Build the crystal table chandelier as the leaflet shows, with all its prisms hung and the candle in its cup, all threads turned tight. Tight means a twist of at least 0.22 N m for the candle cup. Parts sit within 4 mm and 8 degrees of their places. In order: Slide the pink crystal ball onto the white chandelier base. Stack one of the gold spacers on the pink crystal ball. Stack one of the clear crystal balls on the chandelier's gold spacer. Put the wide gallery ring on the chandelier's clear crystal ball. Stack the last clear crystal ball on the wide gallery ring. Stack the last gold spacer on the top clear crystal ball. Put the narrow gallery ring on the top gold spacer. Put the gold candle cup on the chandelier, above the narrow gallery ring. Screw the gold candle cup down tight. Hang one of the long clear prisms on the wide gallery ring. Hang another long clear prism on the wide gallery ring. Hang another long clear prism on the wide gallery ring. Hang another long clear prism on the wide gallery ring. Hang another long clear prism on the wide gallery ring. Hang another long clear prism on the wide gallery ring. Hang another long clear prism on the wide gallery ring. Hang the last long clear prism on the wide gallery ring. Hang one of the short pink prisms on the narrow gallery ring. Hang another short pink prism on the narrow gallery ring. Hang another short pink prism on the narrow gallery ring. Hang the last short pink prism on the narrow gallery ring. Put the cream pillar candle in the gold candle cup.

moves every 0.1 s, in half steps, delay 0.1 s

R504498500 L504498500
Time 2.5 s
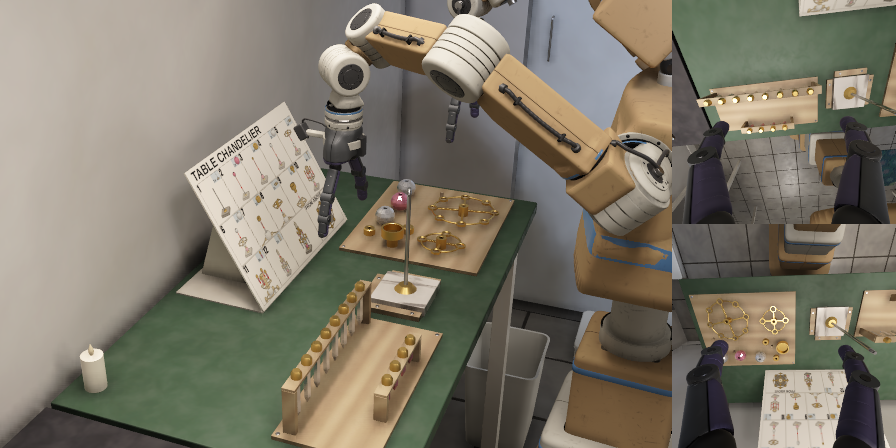C527 R557660668500600500458500409126t500426646i500574647e611584686 L500666586500600500542500591126t500575646i500426647e542591548

R504492500e490504502 L504492500
R503478499e482502509 L504478500e501484507
R503462499e477494511 L503460499e501468507
R504452500e481480506 L503450499e502460510
R504448500e489466499 L504446500e503456511
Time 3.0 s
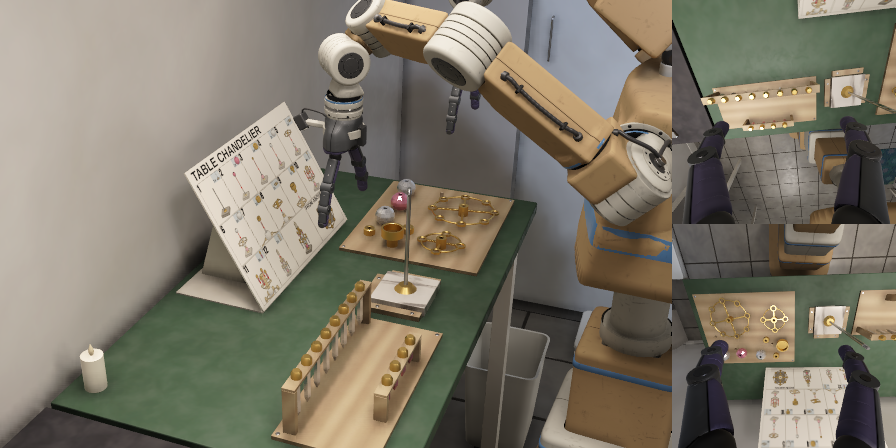C527 R557652668500600500458500409126t500426646i500574647e608581689 L500659586500600500542500591126t500575646i500426647e543585549

R504450500e494460495 L504450500e502458510
R504462500e494464499 L504462500e497462505
R504480500e495478502 L504478500e495476504
hold
R502498501
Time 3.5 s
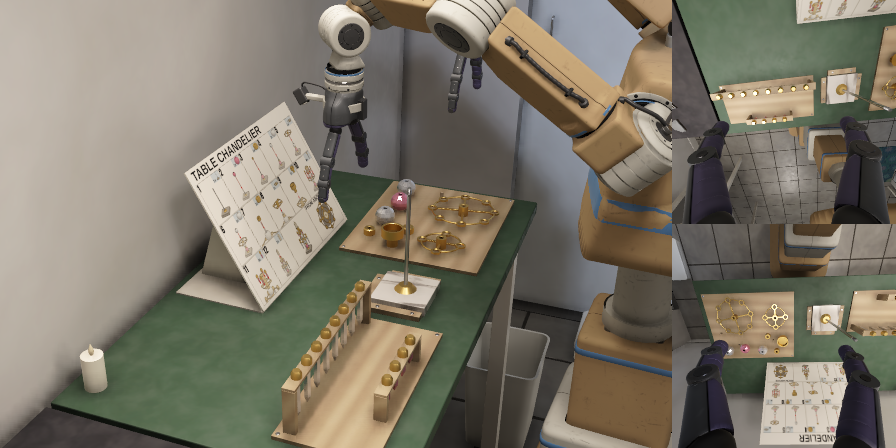C527 R557645668500600500458500409126t500426646i500574647e607574689 L500651586500600500542500591126t500575646i500426647e543576549

hold
R504496500
hold
L504498500 B502505501
B506516505
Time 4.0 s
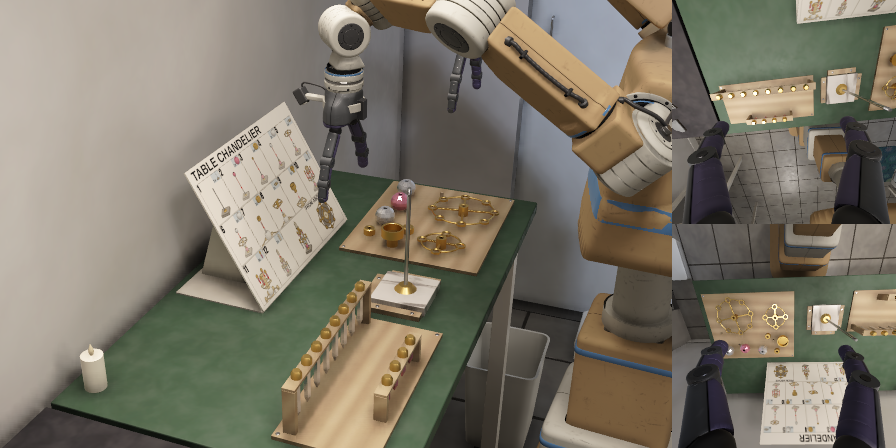C527 R557645668500600500458500409126t500426646i500574647e607574688 L500651585500600500542500591126t500575646i500426647e542576548

B512530509
B517541512
B519548513
B519548513
B517542512
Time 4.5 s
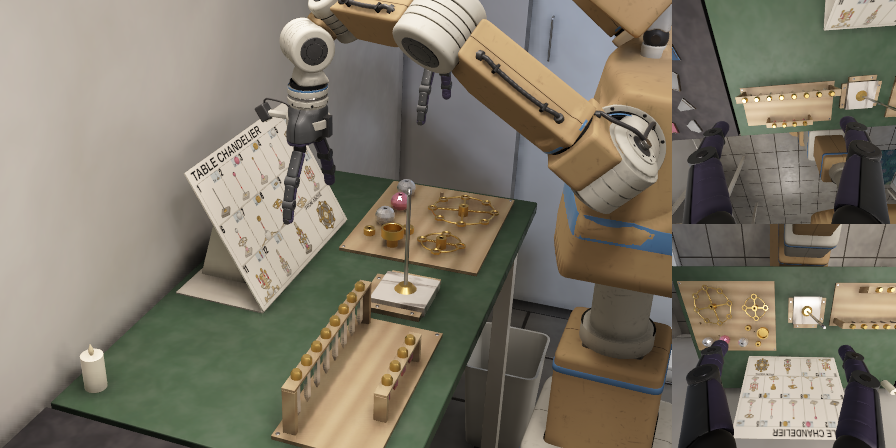C527 R536645648501600500462500408126t500426646i500574647e586574671 L483652563500600500538500593126t500575646i500426647e528576528

B512529509
B506515505
hold
hold
hold
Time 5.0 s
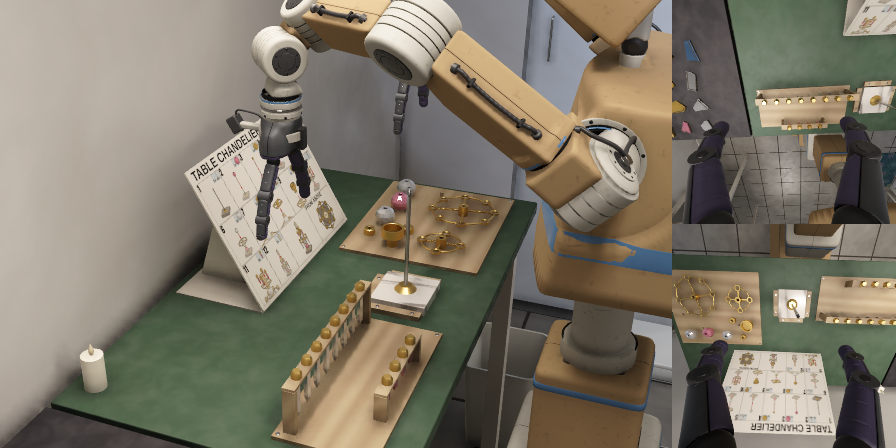C527 R530644642500600500463500407126t500426646i500574647e580573666 L479651556500600500537500593126t500575646i500426647e523576521

hold
hold
hold
hold
hold
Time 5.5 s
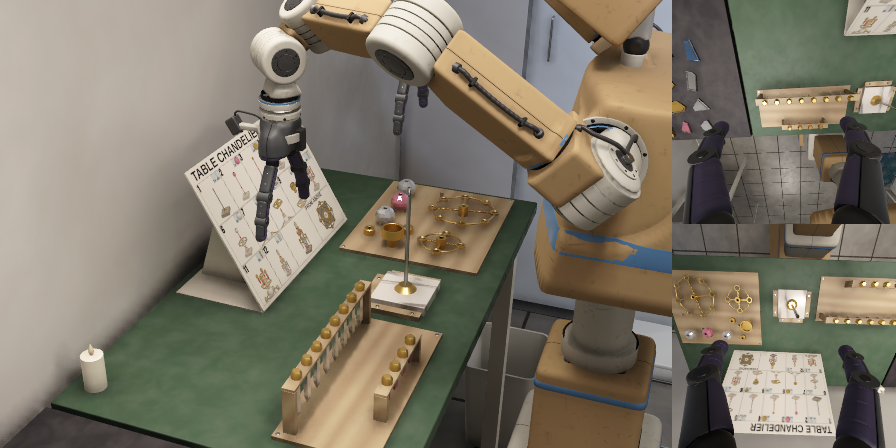C527 R530645641500600500463500407126t500426646i500574647e579574665 L478652555500600500536500593126t500575646i500426647e523576521

R506510514501498503500t500509500i500491500
R505524530502494505500t500512500i500488500e510500525
R506540550503490508500t500511500i500489500e517504545
R508554567503488511500t500508499i500490499e517518563
R509566579503486511500t500506500i500489500e517532576
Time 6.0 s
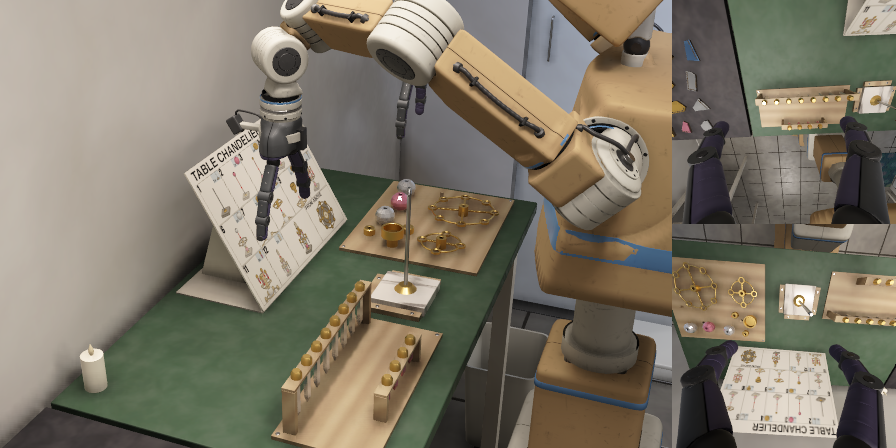C527 R530653651495600502469500405104t500439646i500560647e583575674 L478651555500600500536500593126t500575646i500426647e523576521

R508568585503486513500t500505500i500489500e520538575
R508568585503486513500t500506500i500488500e525540574
R509570583504486513500t500507500i500489500
R508566581503486515500t500508500i500489500
R508566581502484514500t500508500i500490500
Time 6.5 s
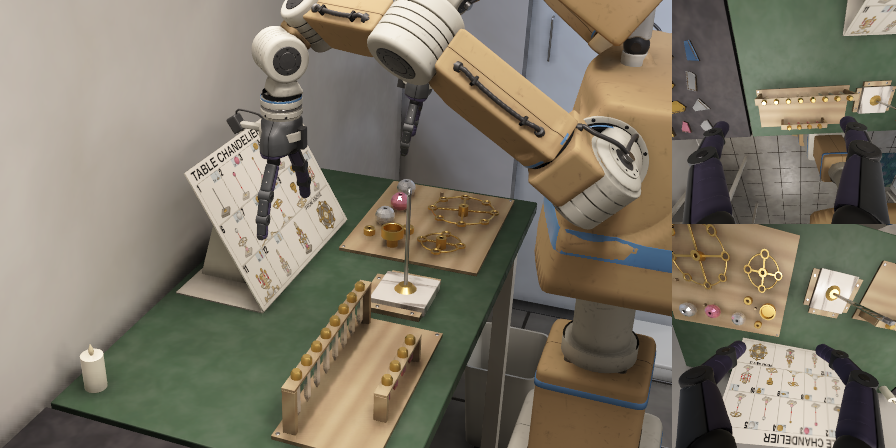C527 R531670671485599503481500402079t500448646i500544647e588583690 L478651555500600500536500593126t500575646i500426647e523576521

R506570584502484514500t500508500i500495500
R506570584502486514500t500508500i500496500e536564557
R507568582502486514500t500508500e539566551
R507568582502486514500t500499500i500495500e542568546
R506566581502486514500t500507499i500484497e543570540
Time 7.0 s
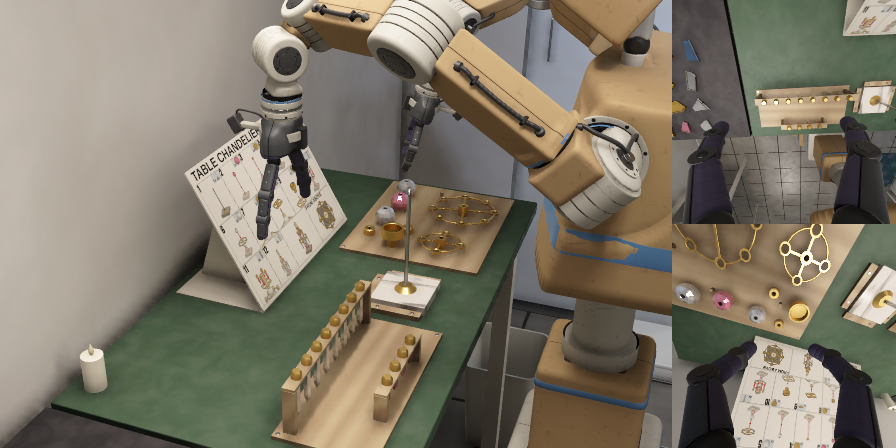C527 R532692696471596500496499400059t500460646i500536647e601602709 L478651556500600500536500593126t500575646i500426647e523576521

R506568584502486514500t500504499i500495499e542568533
R506568584502486514500t500513498i500489497e531564523
R504566581501486516500t500500501i500509501e526560515
R505564579501486516500t500498501e518560509
R506560573500486513500t500495501
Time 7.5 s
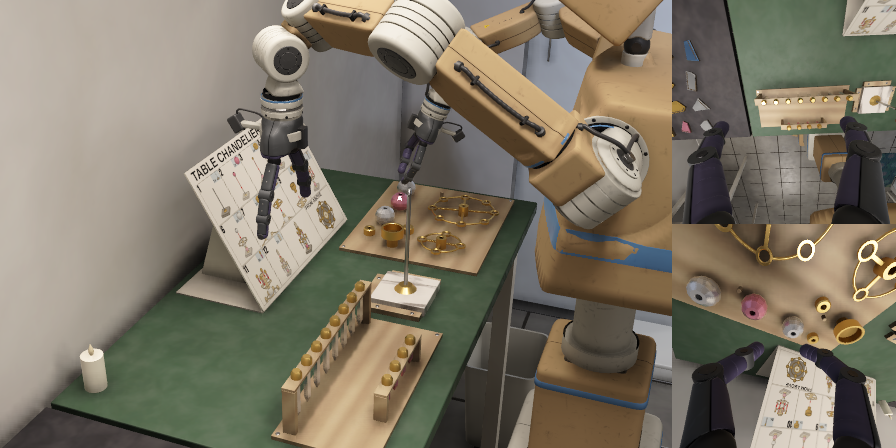C527 R533709716461592496509500400045t500467646i500529646e609616715 L478651556500600500536500593126t500575646i500426647e523576521

R502542553499490511500
R501528534501494507500
R499510515500496504500
hold
hold
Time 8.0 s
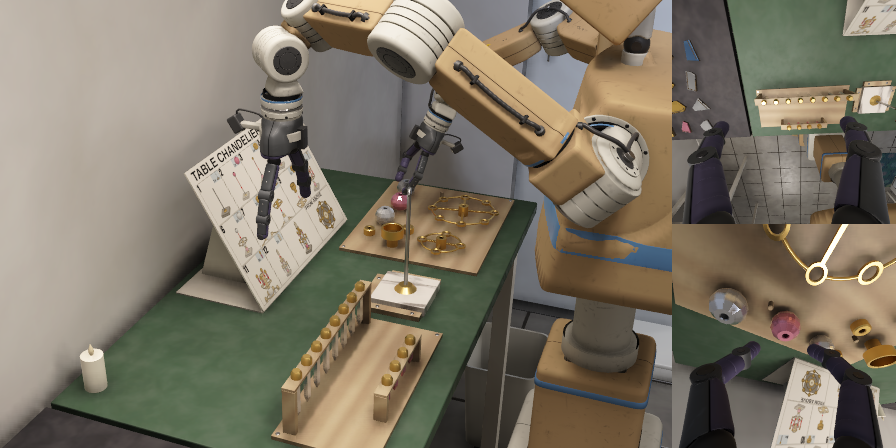C527 R533718728456589492516500401055t500464646i500535646e610625715 L478651556500600500536500593126t500575646i500426647e523576521

hold
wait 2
R501494494
R502492492
hold
hold
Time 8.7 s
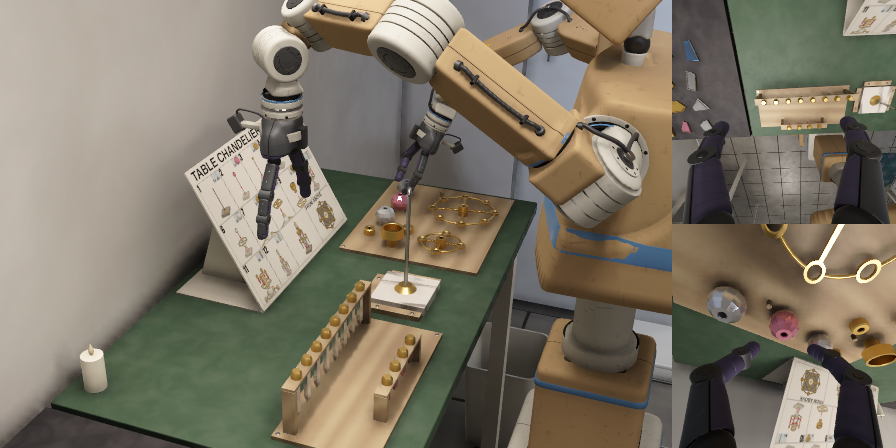C527 R533718727455589492516500401055t500464646i500536646e610624715 L478651556500600500536500593126t500575646i500426647e523576521

R501496498
hold
R502498496
R500508496
R499520497
R497534496
R497542496
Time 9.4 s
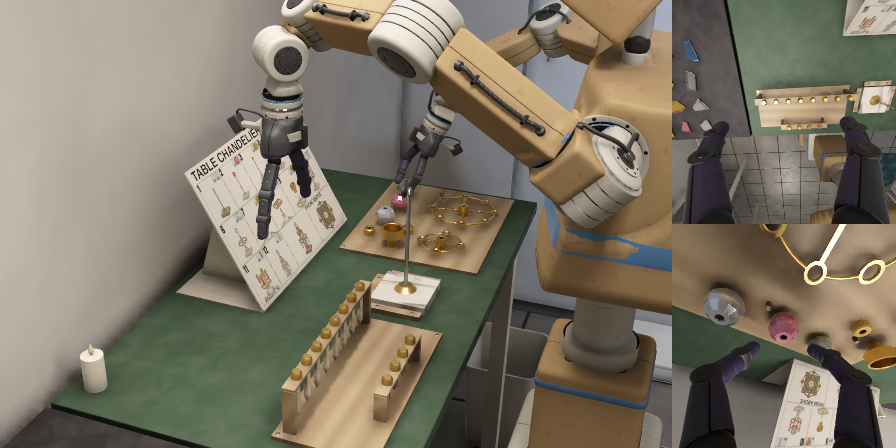C527 R532721727455589492516500401055t500464646i500536646e608627714 L478651556500600500536500593126t500575646i500426647e523576521

R500538496
R502526496
R502510496
R502500496
hold
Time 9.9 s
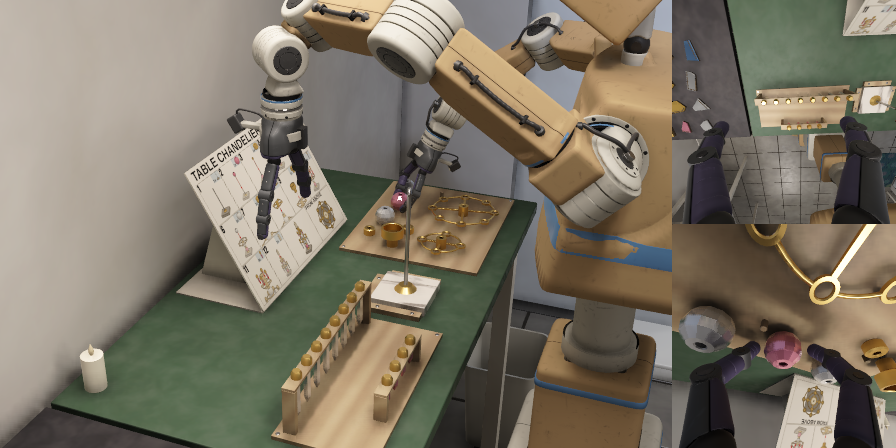C527 R532729727455589492516499401055t500464646i500536646e606632713 L478651556500600500536500593126t500575646i500426647e523576521

Rt500506500i500494500
Rt500502500i500497500
Rt500510498i500485497
Rt500505500i500495500
Rt500504500i500496501
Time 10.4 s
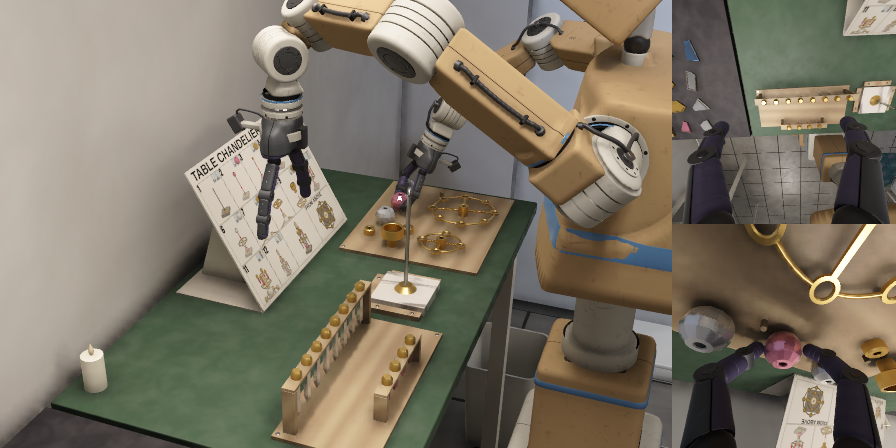C527 R532729727455589492516500401040t500470645i500527645e606632713 L478651556500600500536500593126t500575646i500426647e523576521

Rt500505499i500493499
Rt500514496i500478493
Rt500522492i500467486
R501494498t500522492i500467486
R501480498t500524492i500466486
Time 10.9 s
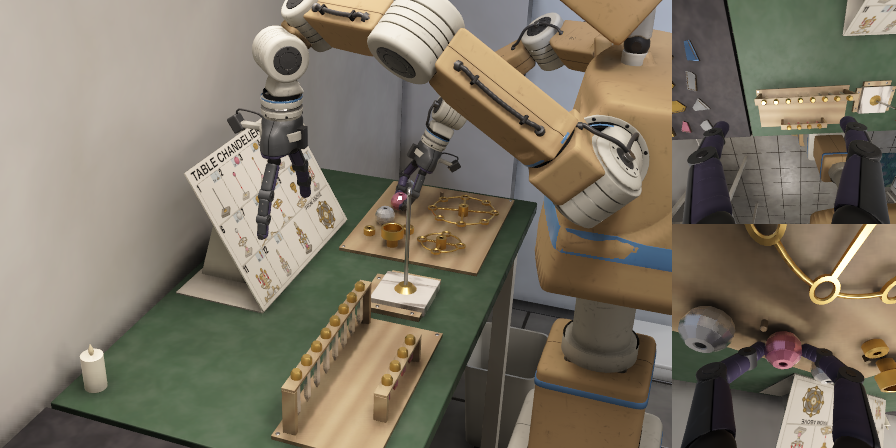C527 R532729727455589492516500401037t500472645i500526646e606632713 L478651556500600500536500593126t500575646i500426647e523576521

R501464494
R502450479
R502438461
R501436437
R499436419500500500500t500522493i500468487
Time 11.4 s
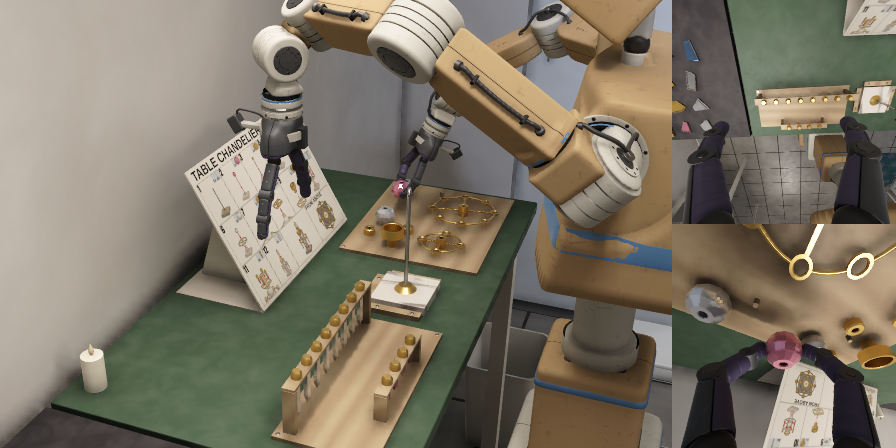C527 R532718721455589493516500401037t500473645i500526646e610626715 L478651556500600500536500593126t500575646i500426647e523576521

R498438411e506466501
R499438410e496466498
R501438411e491468495
R501438411 Le498504508
R499440410t500521493i500469488
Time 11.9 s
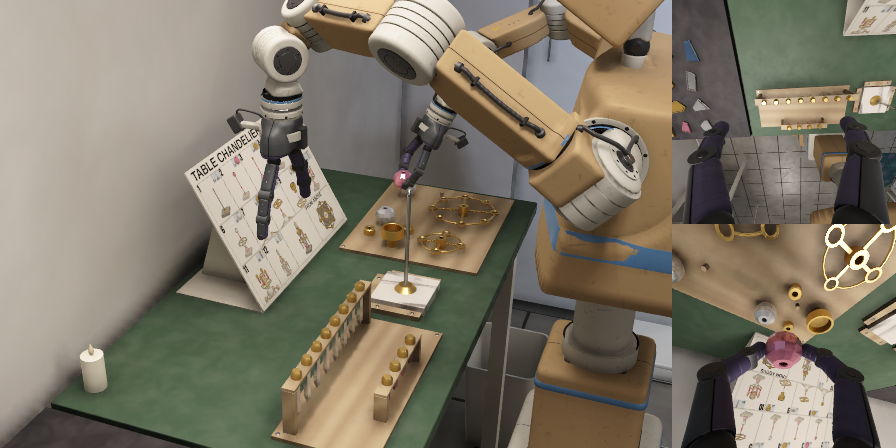C527 R532701696455589493515500401037t500473646i500526646e612615715 L478651556500600500536500593126t500575646i500426647e523577521

R497440409 L502498496
R500444408i500470488
R499442405
R498446407
R500446408
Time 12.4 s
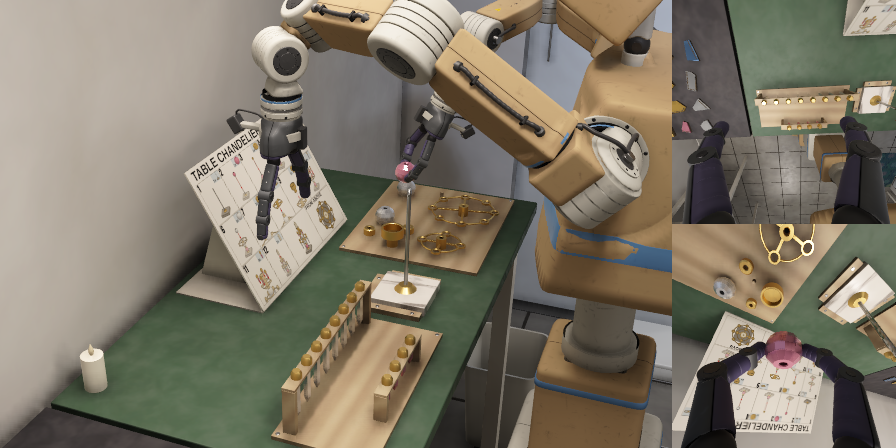C527 R531686672455589493515500401037t500473646i500526646e602606710 L478651556500600500536500593126t500575646i500426647e523576521

R501446406
R499446405
R499446405
R501448406e450446436
R501456411
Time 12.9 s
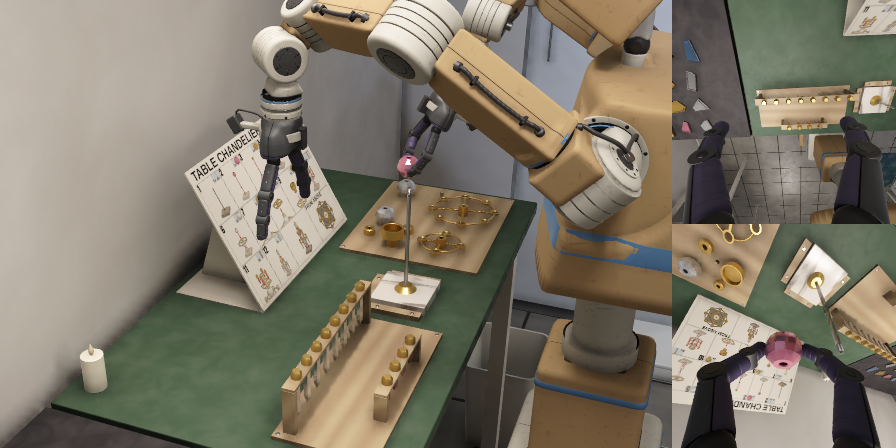C527 R531672648455589493516500401037t500473646i500526646e587593696 L478651555500600500536500593126t500575646i500426647e523576521

R501464415
R501484433
R502498456
R501504480
R503500495
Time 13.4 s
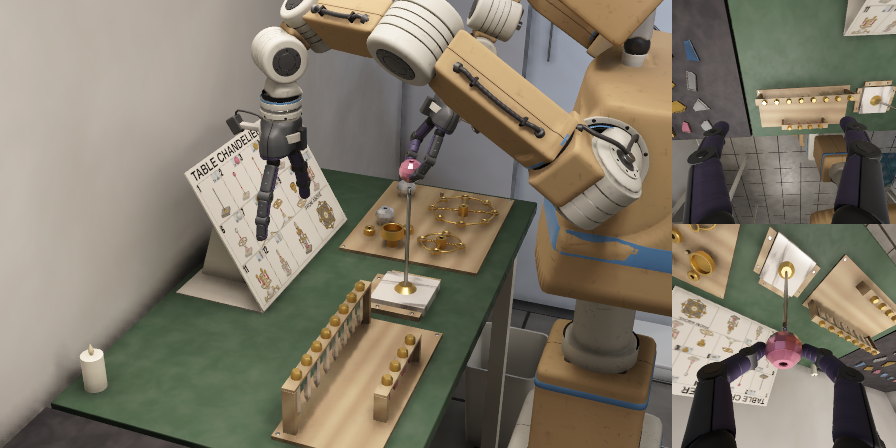C527 R530669633455589493516500401037t500473646i500526646e579587684 L478651555500600500536500593126t500575646i500426647e523576521

hold
hold
hold
hold
R504498502
R505498503
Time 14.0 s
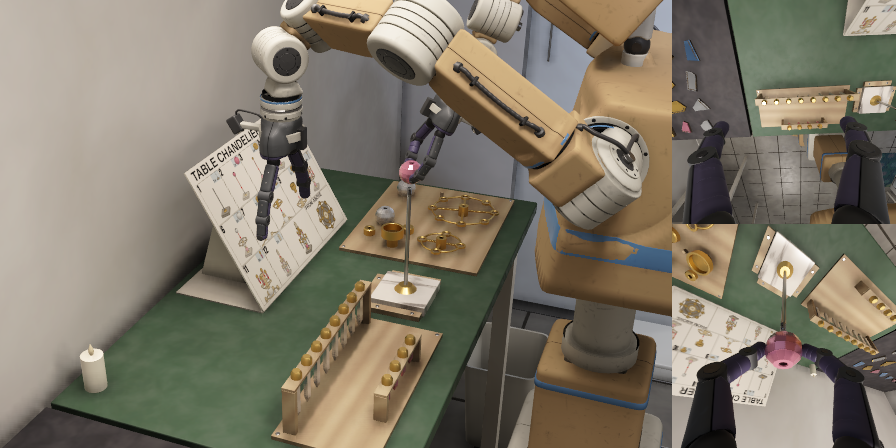C527 R531669633455589493516500401037t500473646i500526646e579587684 L478651555500600500536500593126t500575646i500426647e523576521

hold
hold
hold
R500506500
R498514499
R500516500
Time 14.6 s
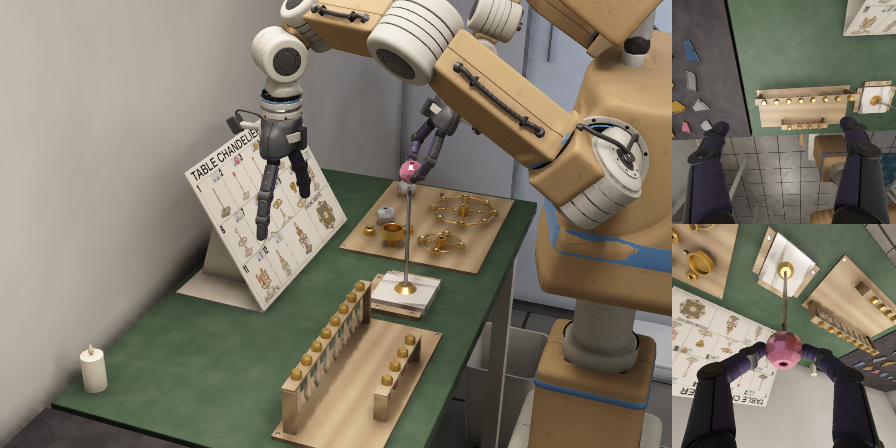C527 R531670633455589493516500401037t500473646i500526646e579589684 L478651555500600500536500593126t500575646i500426647e523576521

R502518501
R503526499
R503536499
R503550499
R504562500e479540496
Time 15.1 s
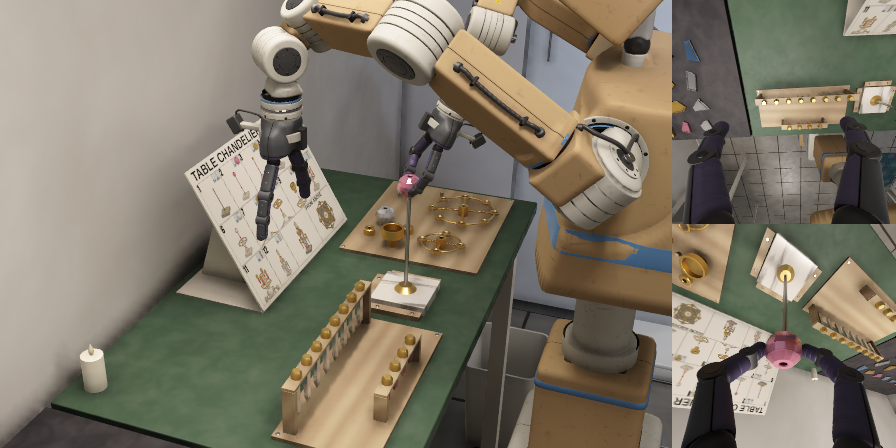C527 R530677633455589493516500401037t500473646i500526646e576593684 L478651555500600500536500593126t500575646i500426647e523576521

R504566500e479546496
R503566499
R503566499
R504566500
R504566502
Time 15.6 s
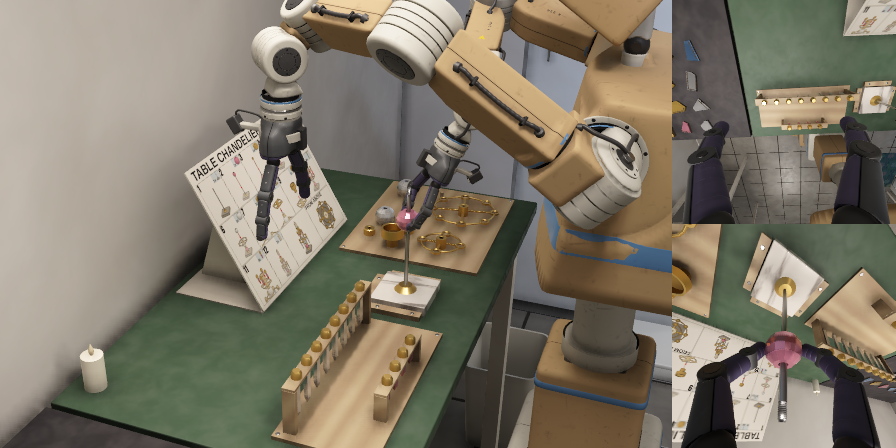C527 R530697633455589493516500401037t500473646i500526646e570609684 L478651555500600500536500593126t500575646i500426647e523576521

R504566500
R504568500e493554501
R502568501
R502560501
R504552500
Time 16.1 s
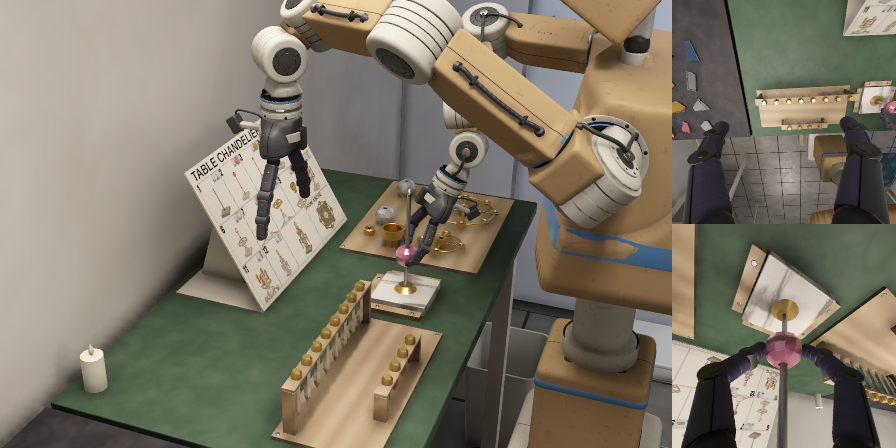C527 R530714633455589493516500401037t500473646i500526646e569621683 L478651555500600500536500593126t500575646i500426647e523576521

R504536500
R502522501t500516495i500476492
R502510501t500505499i500492498
Rt500499500i500501500
Rt500497500i500503500
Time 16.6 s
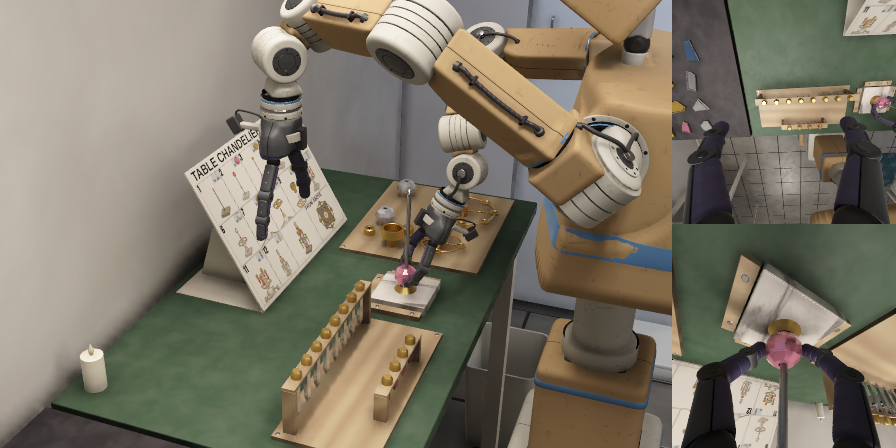C527 R530724633455589493516500401038t500472646i500527646e570629684 L478651555500600500536500593126t500575646i500426647e523576521

Rt500495500i500504500
Rt500492500i500508500
Rt500494500
Rt500497500
Ri500502500
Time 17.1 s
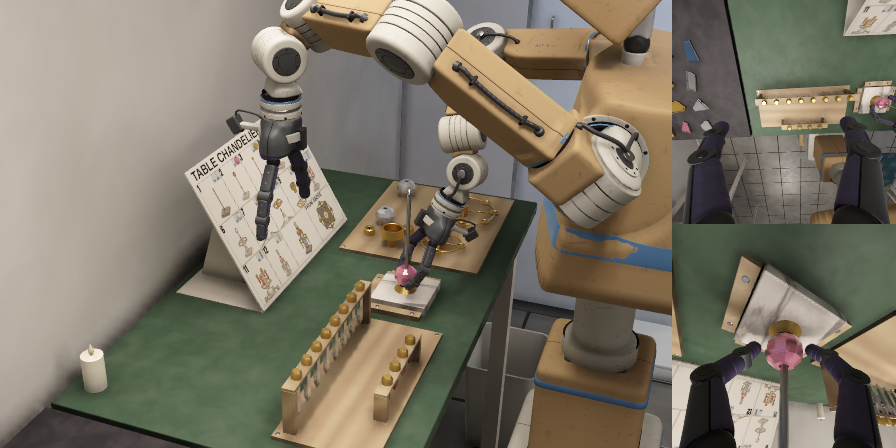C527 R530724633455589493516500401055t500464646i500535646e570629684 L478651555500600500536500593126t500575646i500426647e523576521

R503496499
hold
Ri500500501
hold
R504496500
R515488501
R527476505
R537464515500504500500
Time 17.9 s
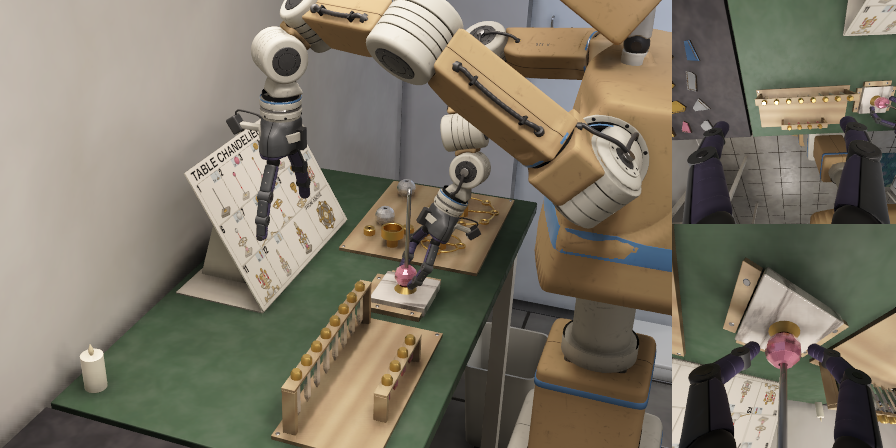C527 R533722634455589493516500401056t500464646i500536647e570628685 L478651555500600500536500593126t500575646i500426647e523576521

R544456527500510500500t500505501i500495500
R537458550500524500500e514460521
R521466574500536500500t500505500i500495500
R504476589500546500500t500505500i500494500
R490484594503552499500t500504499i500494499
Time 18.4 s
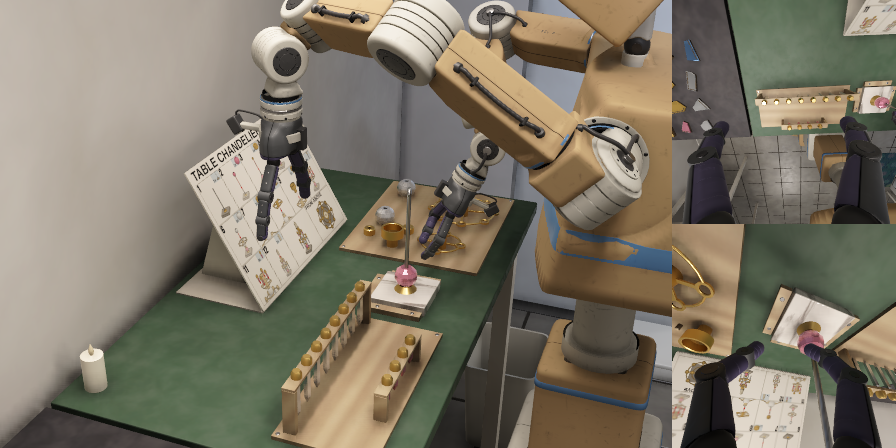C527 R539713649454589503491499400044t500470646i500530647e575619692 L478651555500600500536500593126t500575646i500426647e523576521

R478492596503554499500t500512497i500483495
R468498594500554500500t500505499i500493498
R462500593500556500500t500498501i500503501e504496506
R457504588503554499500e491500491
R449508586502556501500e485510486
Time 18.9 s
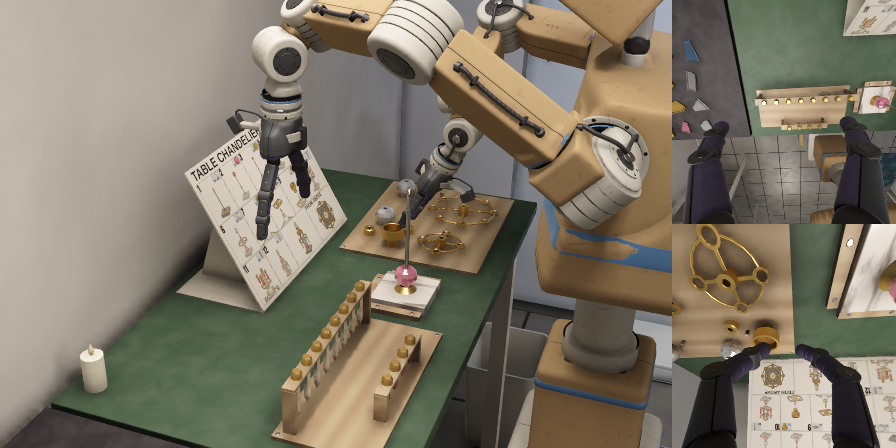C527 R532713673461589523448500415032t500475646i500523646e578618695 L478651555500600500536500593126t500575646i500426647e523576521

R446512580502554501500t500499500e480522478
R444514570502548501500e473526470
R447518560500542500500e470530462
R458514543501532503500e473526464
R470510527501520503500e480522469
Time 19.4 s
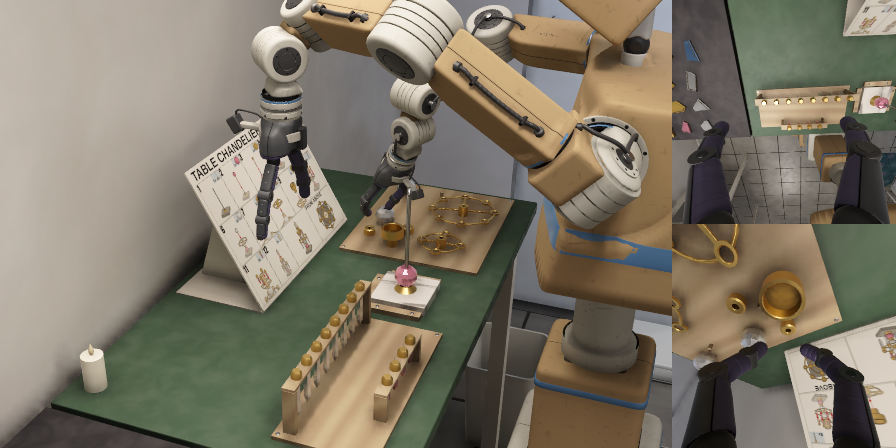C527 R516717694477589538414500448038t500473646i500527647e571624687 L478651555500600500536500593126t500575646i500426647e523576521

R487504512502508501500
hold
hold
hold
R503510499500500500500
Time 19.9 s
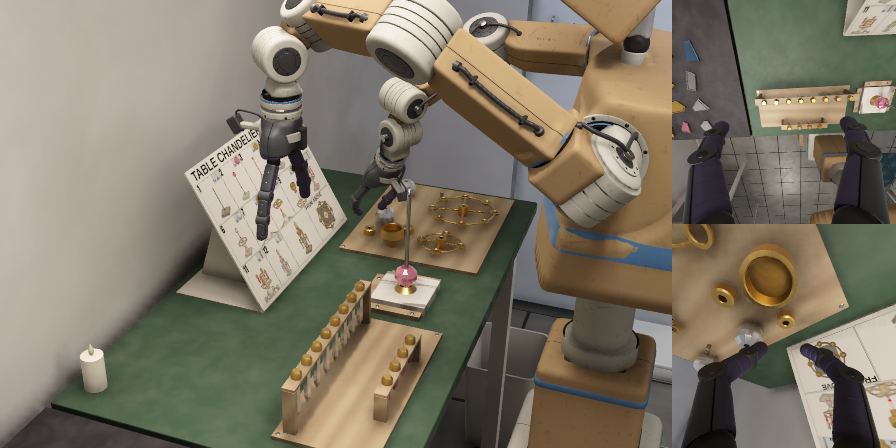C527 R514718695478589540413500451038t500473646i500527647e570625685 L478651555500600500536500593126t500575646i500426647e523576521

R501526498
R499540497
R499548497
R501540498
R504528497
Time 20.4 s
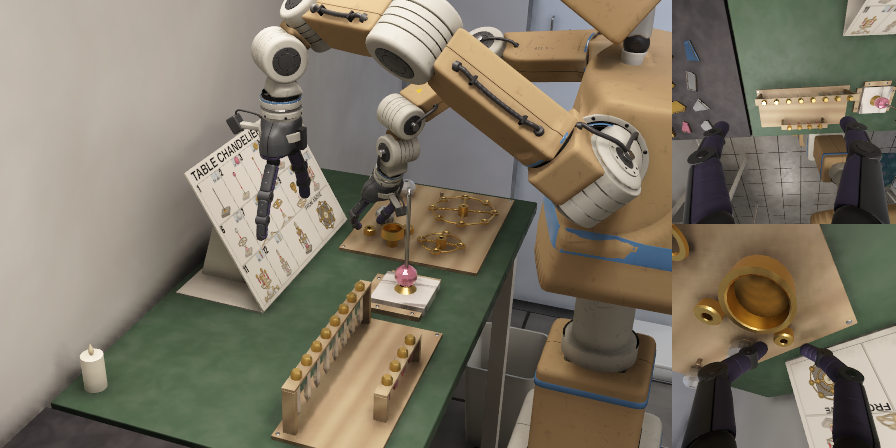C527 R513729695478589540413501452038t500473646i500527647e569633682 L478651555500600500536500593126t500575646i500426647e523576521

hold
R504502500
hold
Rt500506500i500494500
Rt500504499i500495499
Rt500513496i500481494
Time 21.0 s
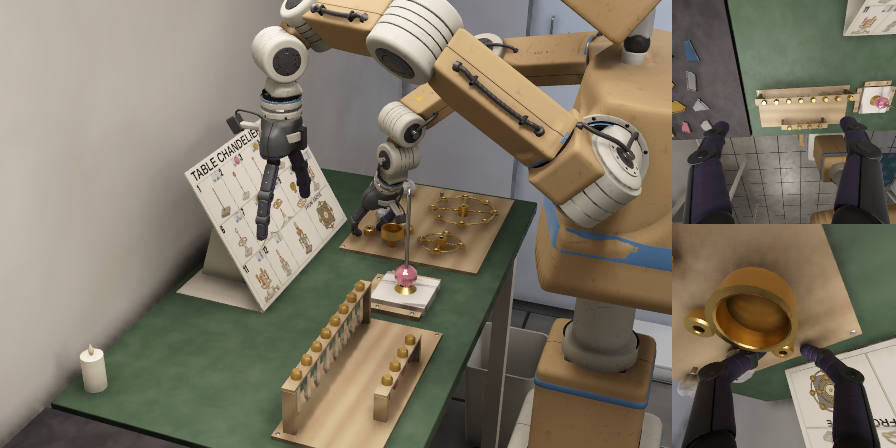C527 R514731695478589540413500451033t500475646i500525646e569634681 L478651555500600500536500593126t500575646i500426647e523576521

Rt500521492i500470487
R503494499t500521491i500470486
R503480499t500515495i500479492
R502464496t500508498i500488497
R506448485500492500500i500490497
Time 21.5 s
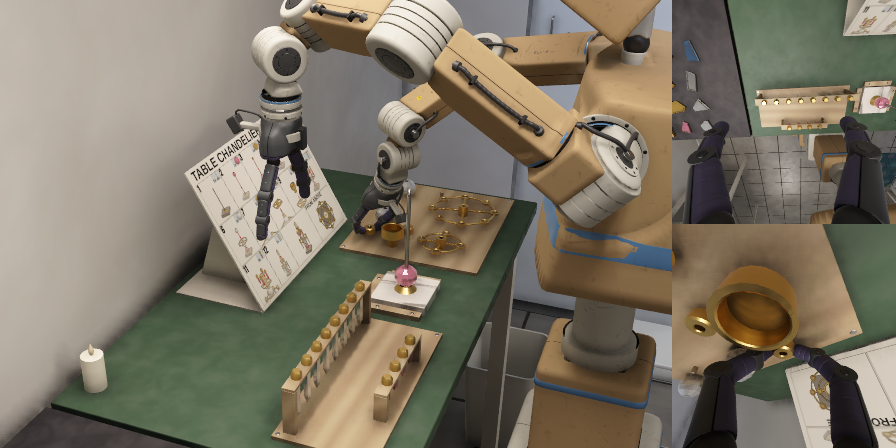C527 R514730695478589540413500451019t500481644i500517644e569633682 L478651555500600500536500593126t500575646i500426647e523576521

R507436468500484500500i500489497e502452514
R511430447500474500500t500509497i500487496e503444513
R515428431500466500500t500512496i500483494e506446510
R513428426500462500500t500514494i500479491e504450506
R515428422501460498500t500516493i500476489e503450499
